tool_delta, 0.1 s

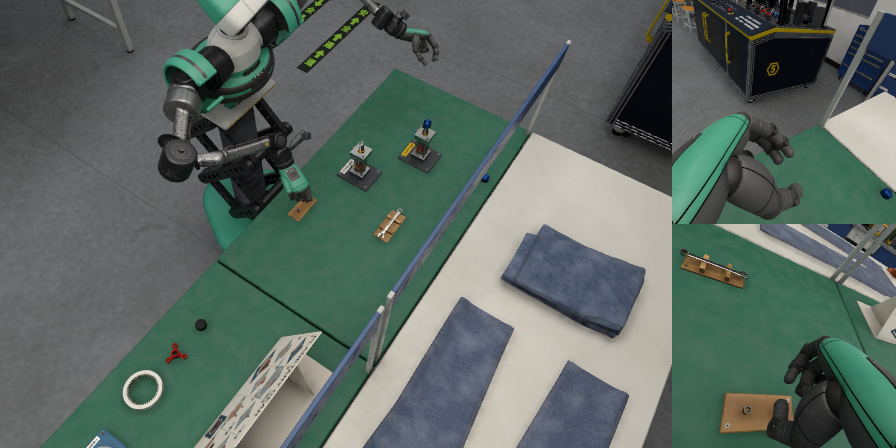R -86 1495 1089, 10 99 7, 51 1 -86, 10, tips 17 29 106, 18 65 108, 6 43 74, -10 40 66, -22 39 60. L 351 1304 1550, 42 67 -61, -82 -1 -58, 30, tips 15 -24 124, 24 -69 125, 6 -70 125, -10 -40 66, -21 -40 59. Base. Camera 1574, 1 84 55, 100 -2 0

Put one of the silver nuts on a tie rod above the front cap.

R465504514499491508499t500500500i500500500m500500500r500500500l501500499 L500500500500500500501t499500500i500500500m500500500r500500500l500500500 B500500500
